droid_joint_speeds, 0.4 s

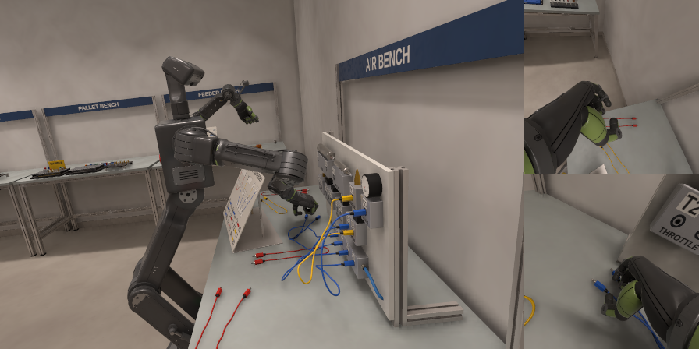R joints 74 24 -114 105 17 -65 126, 472 -11 26, 12 29 -95, 98 -16 7, 16, tips 17 25 107, 17 69 108, 7 43 74, -10 40 66, -21 39 59. L joints 110 93 -74 120 -102 95 -61, 407 443 411, 56 -40 -73, -21 -92 34, 14, tips 17 -27 106, 18 -67 108, 6 -43 74, -9 -41 66, -22 -39 60. Torso joints 459. Base. Camera 49 -1209 554, 20 95 -25, 97 -23 -11

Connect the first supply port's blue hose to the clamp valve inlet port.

[-0.15, -0.13, 0.03, -0.30, 0.01, 0.18, -0.03, 0.84, 0.000, 0.000, 0.000, 0.000, 0.000, 0.000, 0.000, 0.000, 0.000, 0.000, 0.000, 0.000, 0.000, 0.000, 0.000, 0.00, 0.00, 0.00, 0.00, 0.00, 0.00, 0.00, 0.86, 0.000, 0.000, 0.000, 0.000, 0.000, 0.000, 0.000, 0.000, 0.000, 0.000, 0.000, 0.000, 0.000, 0.000, 0.000, 0.000, 0.000, 0.000, 0.000]
